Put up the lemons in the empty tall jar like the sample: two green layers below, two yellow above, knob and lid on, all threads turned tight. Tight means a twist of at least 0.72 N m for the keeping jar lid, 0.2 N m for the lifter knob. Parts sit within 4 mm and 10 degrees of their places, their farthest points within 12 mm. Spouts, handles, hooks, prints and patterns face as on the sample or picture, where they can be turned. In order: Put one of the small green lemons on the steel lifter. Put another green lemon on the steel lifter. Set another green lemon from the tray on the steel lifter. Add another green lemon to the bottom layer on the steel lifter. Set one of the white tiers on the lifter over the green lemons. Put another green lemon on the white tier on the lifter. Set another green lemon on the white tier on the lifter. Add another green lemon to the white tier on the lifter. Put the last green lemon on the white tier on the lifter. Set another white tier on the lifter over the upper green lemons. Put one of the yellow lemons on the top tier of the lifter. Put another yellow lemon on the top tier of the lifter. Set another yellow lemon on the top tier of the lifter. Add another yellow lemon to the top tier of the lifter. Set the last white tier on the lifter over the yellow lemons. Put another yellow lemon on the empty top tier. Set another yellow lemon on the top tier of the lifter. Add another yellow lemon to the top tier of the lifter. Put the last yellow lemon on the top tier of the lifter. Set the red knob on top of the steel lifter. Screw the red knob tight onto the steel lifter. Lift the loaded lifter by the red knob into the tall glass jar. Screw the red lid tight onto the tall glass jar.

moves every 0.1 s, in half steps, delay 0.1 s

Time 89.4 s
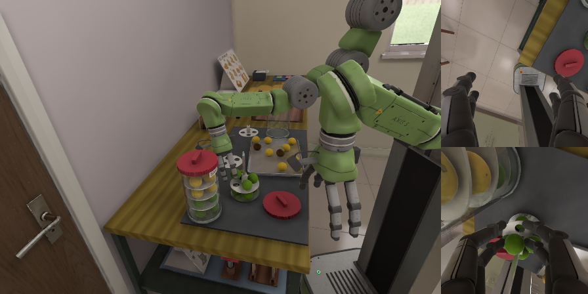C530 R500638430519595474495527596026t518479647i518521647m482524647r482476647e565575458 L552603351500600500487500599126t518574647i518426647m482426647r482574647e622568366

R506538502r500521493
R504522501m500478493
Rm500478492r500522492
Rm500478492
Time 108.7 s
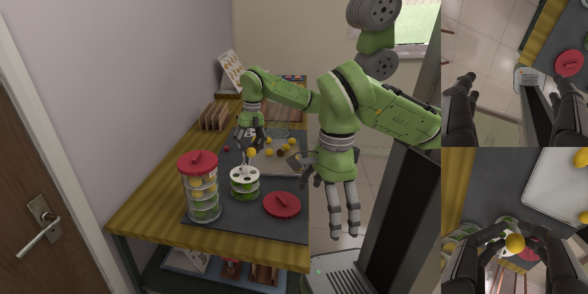C530 R518623452490599488596513524016t518482645i518513644m482525646r482476647e597588464 L552603351500600500487500599126t518574647i518426647m482426647r482574647e622568366

R476502488495508503500
R493506496
R500502500
hold
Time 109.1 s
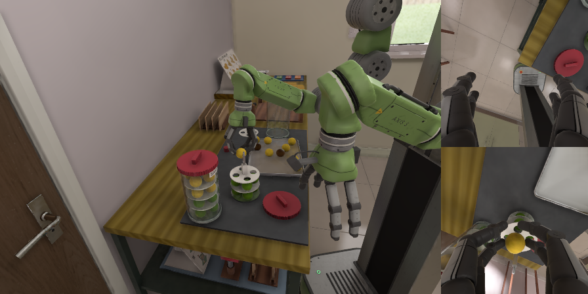C530 R511622448487598485598515516016t518482645i518513644m482525646r482476647e591587464 L552603351500600500487500599126t518574647i518426647m482426647r482574647e622568366

hold
R503512497
R504528493
R503534490
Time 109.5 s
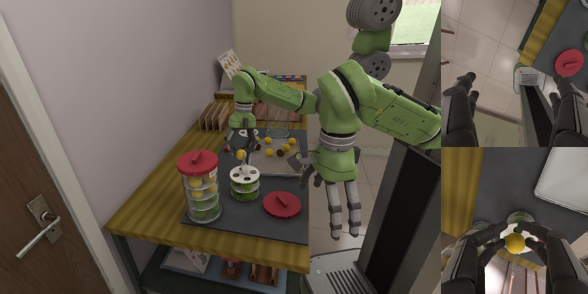C530 R511624448487598485597515516016t518482645i518513644m482525646r482476647e592588463 L552603351500600500487500599126t518574647i518426647m482426647r482574647e622568366

R503536490
R505534491
R504528493
R503516497
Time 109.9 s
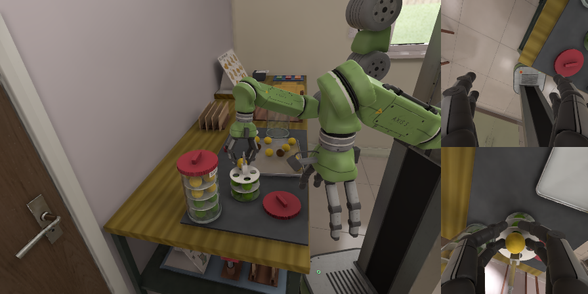C530 R511632446487598485597515516016t518482645i518513644m482525646r482476647e593591463 L552603351500600500487500599126t518574647i518426647m482426647r482574647e622568366

hold
hold
Rr500510497
Rt500497500i500504501m500494498r500506498
Rt500491501i500512502m500501499r500498499
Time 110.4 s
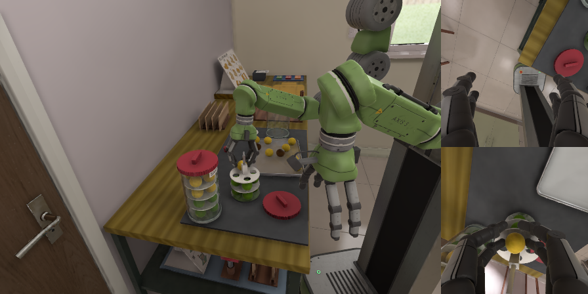C530 R511633445487598485597515516016t518482645i518513644m482525646r482476647e594591463 L552603351500600500487500599126t518574647i518426647m482426647r482574647e622568366

Rt500488502i500517503m500505500r500493500
Ri500515502m500506501r500493500
Rm500505501r500494500
Rt500498500r500497500
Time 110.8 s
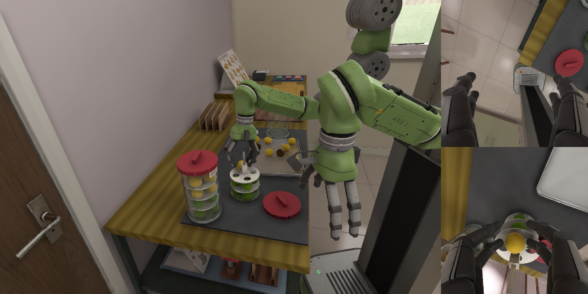C530 R511633445487598485597515516043t518470647i518529647m482530647r482471646e594591463 L552603351500600500487500599126t518574647i518426647m482426647r482574647e622568366

Rm500501500
R502496501
R501478506
R501458511
R500446516
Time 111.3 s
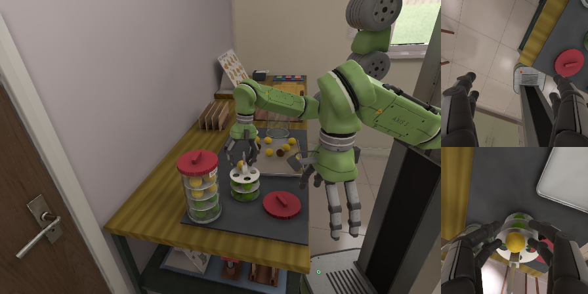C530 R511632446487598485597515516046t518469647i518531647m482532647r482469646e594591463 L552603351500600500487500599126t518574647i518426647m482426647r482574647e622568366

R500446518500498500500
R509462526503490500500
R522486539506480499500
R538514560510468501500
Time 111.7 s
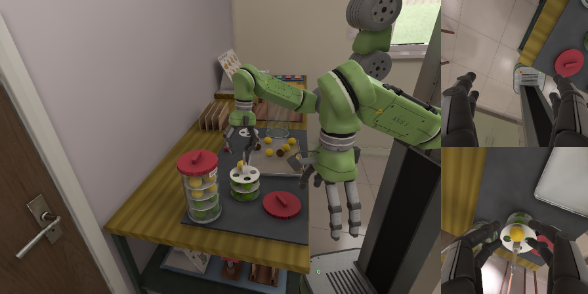C530 R512621450487598486597516519046t518469647i518531647m482532647r482469646e592587464 L552603351500600500487500599126t518574647i518426647m482426647r482574647e622568366

R554534579513456500500
R564544589513450497500
R564546592514448496500
R565546593514446496500
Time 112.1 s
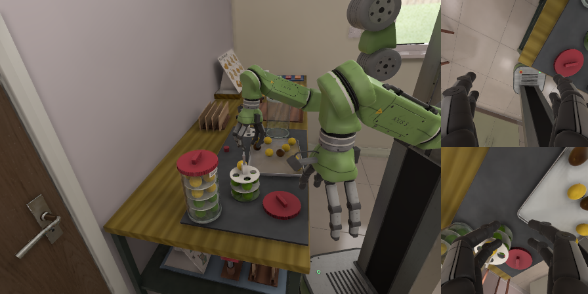C530 R522627466491599490586513549046t518469647i518531647m482532647r482469646e602588467 L552603351500600500487500599126t518574647i518426647m482426647r482574647e622568366

R567544595514446496500
R564542592512448495500
R557540584511452493500
R539538559508464496500
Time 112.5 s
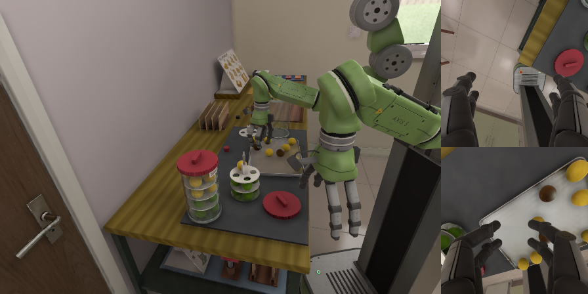C530 R537637487497600496560505580046t518469647i518531647m482532647r482469646e611588468 L552603351500600500487500599126t518574647i518426647m482426647r482574647e622568366

R524534533505478497500
R511520515504490498500
hold
hold
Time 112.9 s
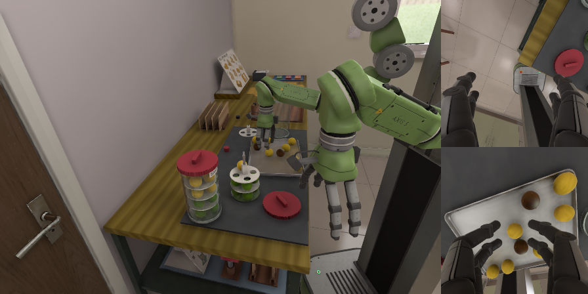C530 R543644496500600500544500590046t518469647i518531647m482532647r482469646e614589467 L552603351500600500487500599126t518574647i518426647m482426647r482574647e622568366

R500498500500500500500
hold
hold
R503518500
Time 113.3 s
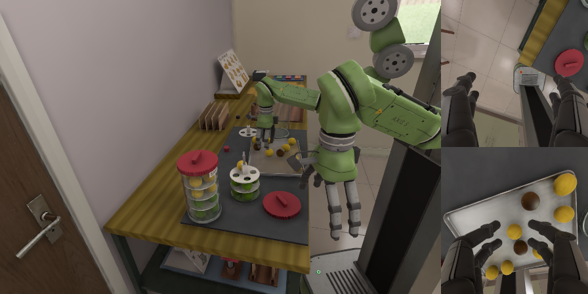C530 R542644496500600500544500590046t518469647i518531647m482532647r482469646e614589467 L552603351500600500487500599126t518574647i518426647m482426647r482574647e622568366

R503538500
R503544500
R503540500
R503522500
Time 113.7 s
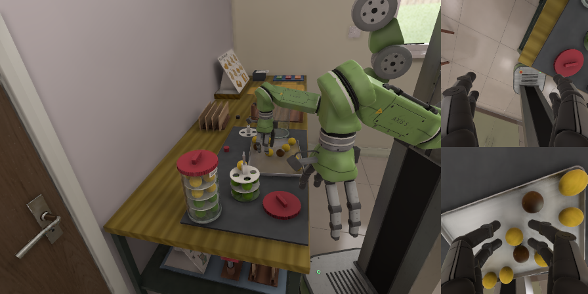C530 R543651496500600500544500590046t518469647i518531647m482532647r482469646e614591467 L552603351500600500487500599126t518574647i518426647m482426647r482574647e622568366

R503506500
hold
hold
R503500500t500505500i500494500m500494500r500505500
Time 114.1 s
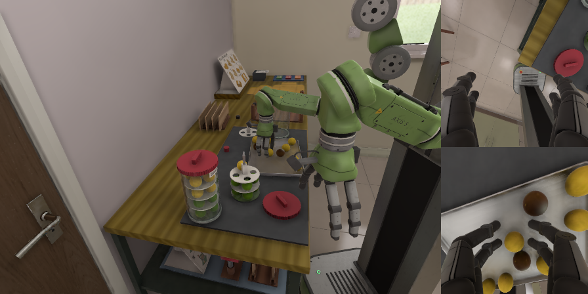C530 R543654496500600500544500590046t518469647i518531647m482532647r482469646e614591467 L552603351500600500487500599126t518574647i518426647m482426647r482574647e622568366

Rt500510500i500490500m500489500r500511500
R502500501t500503499i500495499m500495499r500505499
Rt500501500i500499500m500498500r500501500
Rt500503500i500496500
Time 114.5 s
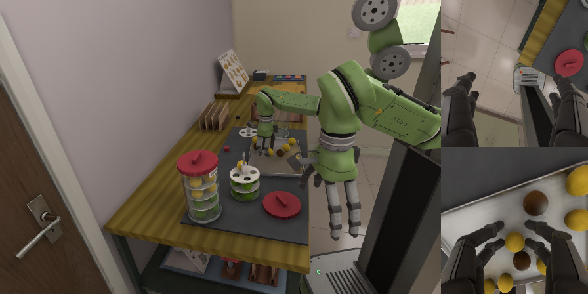C530 R543654496500600500544500590032t518476646i518524647m482525647r482474647e614592467 L552603351500600500487500599126t518574647i518426647m482426647r482574647e622568366

Rt500505499i500495499m500493498r500506499
Rt500508498i500489497m500488497r500511497
Rm500488497r500512497
hold
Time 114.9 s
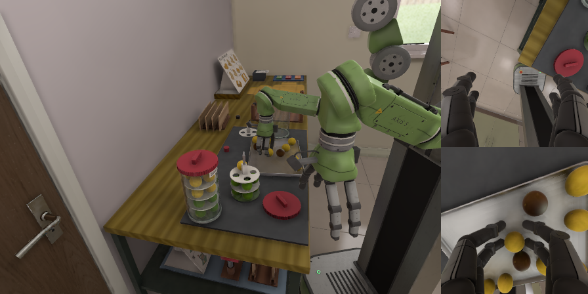C530 R543654496500600500544500590024t518480645i518520645m482524646r482475646e614592467 L552603351500600500487500599126t518574647i518426647m482426647r482574647e622568366

hold
R501496498
R503488500
R503472500
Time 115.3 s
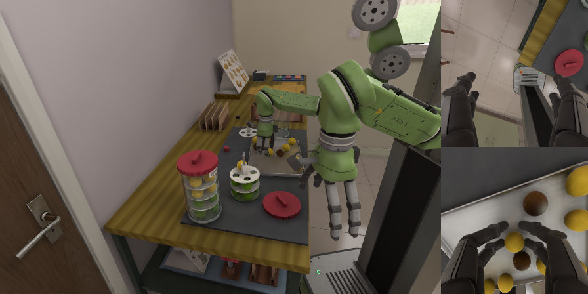C530 R543654496500600500544500590016t518483644i518514644m482524646r482475646e614591467 L552603351500600500487500599126t518574647i518426647m482426647r482574647e622568366

R503458500
R501452498
R501456493499498502500
R492462475499490502500
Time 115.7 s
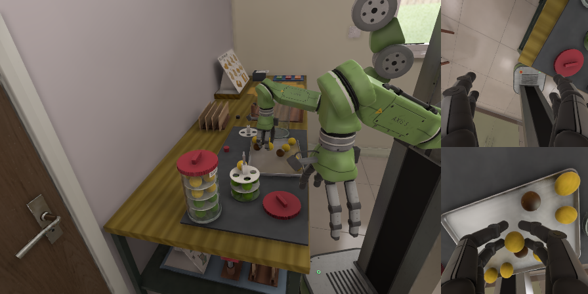C530 R543645496500600500544500590015t518483644i518514644m482524646r482475646e614590467 L552603351500600500487500599126t518574647i518426647m482426647r482574647e622568366

R479464456499480504500
R454468443496468507500
R425470437497460510500
R405474442499456510500
